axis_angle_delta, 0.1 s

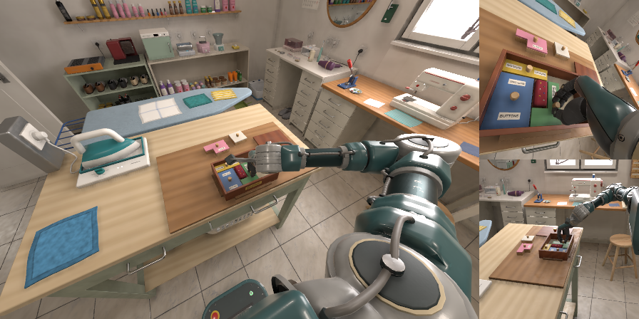R 448 -250 63, 2 5 -100, 91 -41 0, 6, tips 15 36 124, 24 58 125, 6 56 125, -10 43 56, -22 42 51. Base. Head -26 48. Camera 123 -39 571, 60 -29 -75, -43 -90 0

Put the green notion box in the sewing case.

position: 0.0 0.1 -0.5; rotation: 0.83 0.51 0.24 0.1; gripper: 0.0; thumb: 0.0 0.9 -0.3; index: -0.2 -0.7 -0.2; middle: 0.0 -0.3 -0.2; ring: 0.0 0.0 0.0; little: 0.0 0.0 0.0
base: 0.0 0.0 0.0
